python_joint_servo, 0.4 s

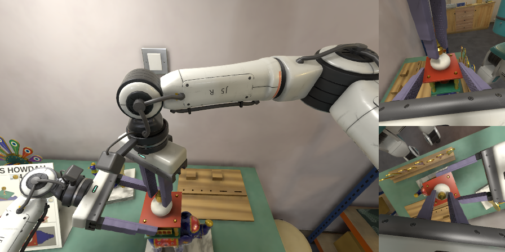R joints 106 16 -95 101 -75 86 -49, 391 -9 280, 0 0 -100, 72 69 0, 33. L joints 27 23 -23 98 -84 89 -63, 395 7 221, -23 -88 -41, -97 25 0, 92. Torso joints 385. Base. Camera 156 -22 633, 80 -21 -56, -25 -97 0
right.servo_j([1.847, 0.276, -1.655, 1.771, -1.314, 1.509, -0.855])
right.gripper.move(0.033)
left.servo_j([0.477, 0.399, -0.407, 1.717, -1.465, 1.551, -1.107])
left.gripper.move(0.092)
torso.move(0.385)
base.move(0.000, 0.000, 0.000)

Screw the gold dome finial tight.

right.servo_j([1.798, 0.277, -1.600, 1.767, -1.350, 1.561, -1.722])
left.servo_j([0.478, 0.399, -0.407, 1.718, -1.463, 1.552, -1.105])
left.gripper.move(0.082)
